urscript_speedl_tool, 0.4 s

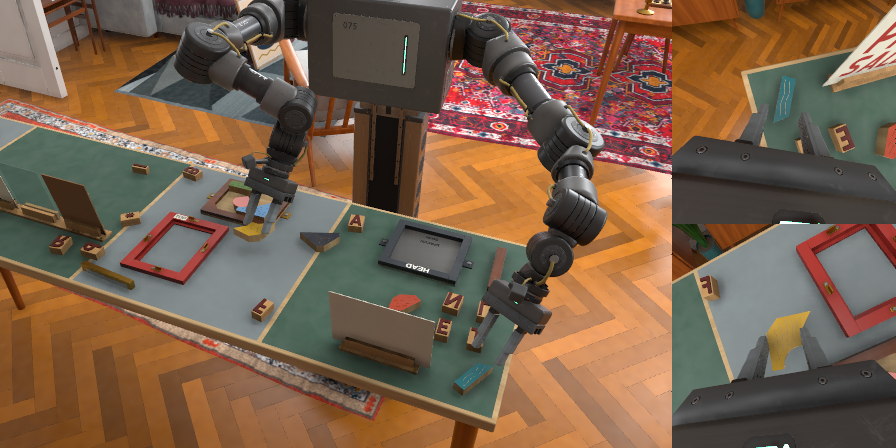R -176 886 1115, -34 81 -48, -81 1 59, 44. L 288 897 758, -45 81 -37, -64 0 77, 43. Base. Camera 959, 0 62 78, 100 0 0

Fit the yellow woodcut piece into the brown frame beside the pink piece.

speedl(in_tool([-0.013, 0.054, -0.010, -0.24, 0.00, 0.33]), a=5) # right
rq_move(167) # right
speedl(in_tool([0.000, 0.000, 0.000, 0.00, 0.00, 0.00]), a=5) # left
rq_move(155) # left
set_base([0.000, 0.000, 0.000])
